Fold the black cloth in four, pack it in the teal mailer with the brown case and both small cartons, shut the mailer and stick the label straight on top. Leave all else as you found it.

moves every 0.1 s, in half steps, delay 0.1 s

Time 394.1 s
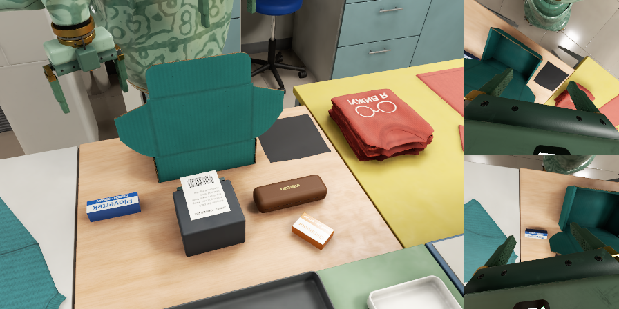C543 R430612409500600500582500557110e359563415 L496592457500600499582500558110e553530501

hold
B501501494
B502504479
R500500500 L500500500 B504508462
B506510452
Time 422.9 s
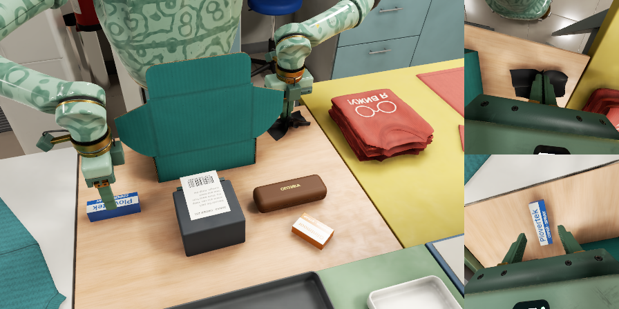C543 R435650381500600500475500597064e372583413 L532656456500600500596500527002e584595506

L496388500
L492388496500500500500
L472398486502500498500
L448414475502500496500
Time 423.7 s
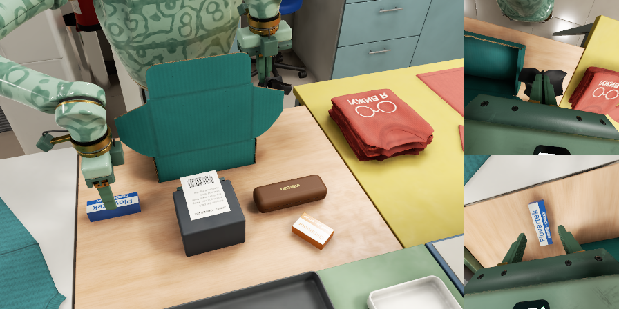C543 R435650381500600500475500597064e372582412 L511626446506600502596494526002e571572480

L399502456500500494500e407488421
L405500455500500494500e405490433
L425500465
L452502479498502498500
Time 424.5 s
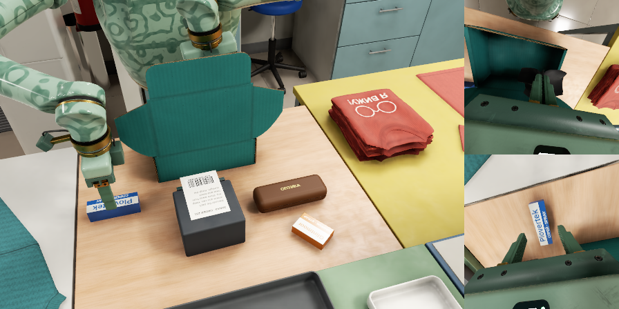C543 R435650381500600500475500597064e372582413 L488626436511599503596489526002e548569464

hold
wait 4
L506512502504500488500
L510526500508500476500
L512540500509500464500
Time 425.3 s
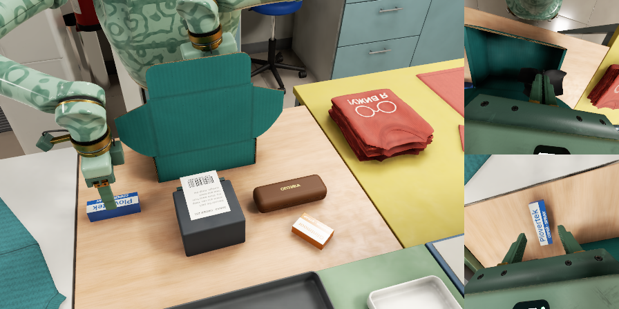C543 R435650381500600500475500597064e372582413 L489628436516599505595483526002e545568463

L516550500511500454500
L518552500513500450500e408506473
L516550498511500450500e406516479
L510548498509502458500
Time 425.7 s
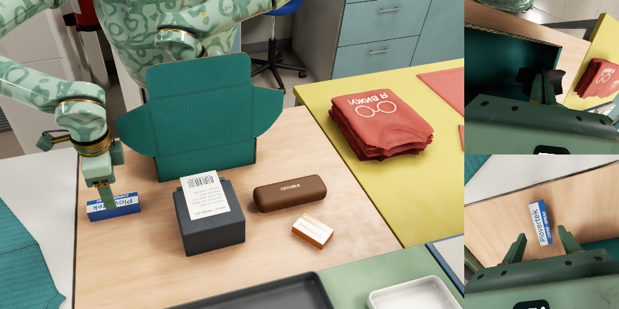C543 R435650381500600500475500597064e372582412 L493639435548587514584450523002e526569457

L500546498507502466500
L488544496506502480500
L476540494e462550501
L466536493496500508500e488554502
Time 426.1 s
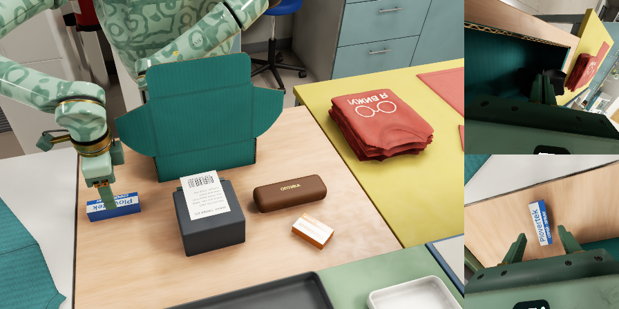C543 R435650381500600500475500597064e372582412 L492648434565574518571433519002e513575456

L456532491494500518500e500546504
L450526489492500526500e510538506
L448526489491500534500
L448524487489500542500
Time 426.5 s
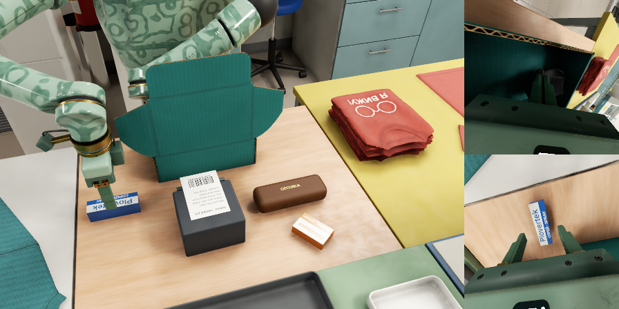C543 R435650381500600500475500597064e372582412 L483655432556581516578441521002e512585457

L450524487487500546500
L456520489487500542500
L466514493490500532500
L480506496494500518500
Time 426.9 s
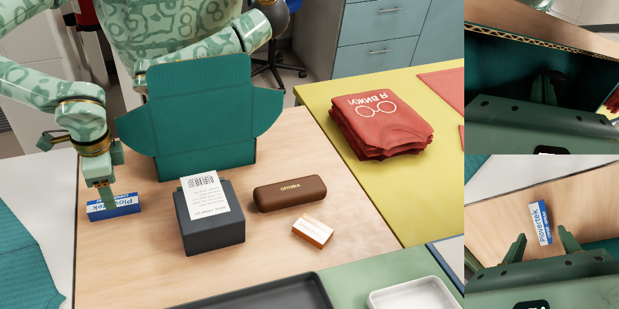C543 R435650381500600500475500597064e372582413 L472660429527596508592472525002e520594459

L492504498
hold
hold
hold
R500512500 L498500502500500504516
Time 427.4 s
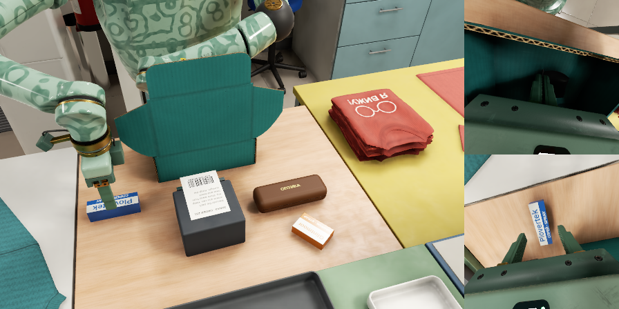C543 R435650381500600500475500597064e372582412 L471661429523597506594476526002e521594459

R500526500498500500500 L498498502
R500538500 L500498500
R500544502 L500492500
R500540502 L492480500
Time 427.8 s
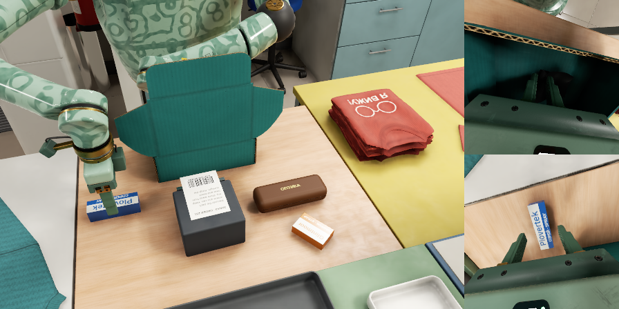C543 R435657381500600500475500597064e373586413 L470660429522597506594477526018e522594459

R500530502500500500460 L486464500
R500516500500500500460 L486442502496500508500
R500504502498500498474 L494424504494502518500
R500500502 L512412508494506528500e574472507
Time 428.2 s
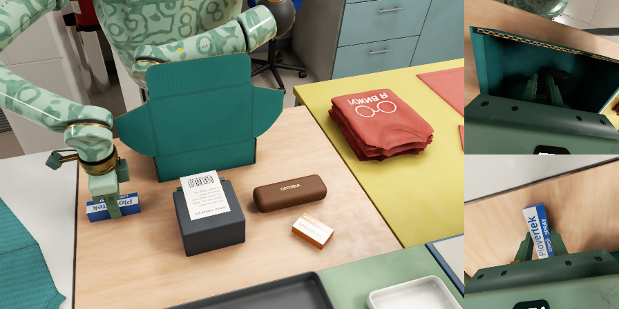C543 R435662381499600500475500597030e373588413 L468651429517598504595482526018e525587458

R500500502500500500500 L532410512494514532500e596482519
L570436521498532522500e608494530
R500500500 L602464528500548510500e611504542
L621480534502558502500e609512554
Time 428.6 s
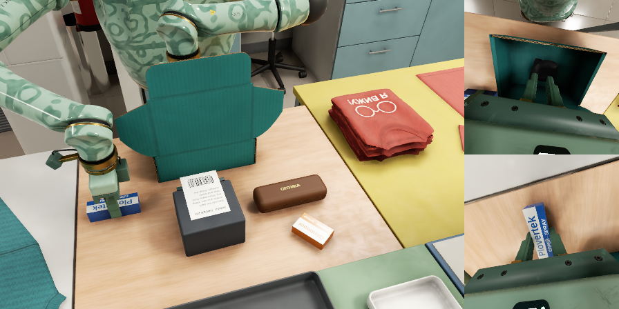C543 R435662381499600499475500597030e373588413 L479635432500600500600500509018e548585464

L625484536502560500500e603512564
L625484536502560500500e595514573
L625484534502562500500e587514579
L627486534502562500500e579512585
